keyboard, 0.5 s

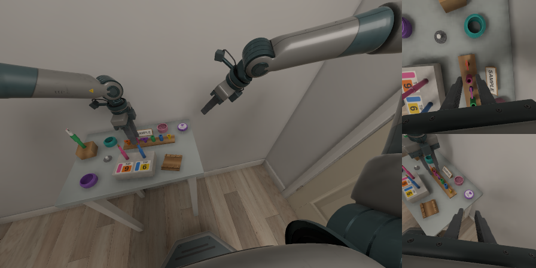R 27 326 461, -46 83 33, 59 0 81, 32. L -318 482 434, 0 100 0, -19 0 98, 36. Base. Camera 528, 0 72 69, 100 0 0

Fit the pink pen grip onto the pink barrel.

L> f8 x36
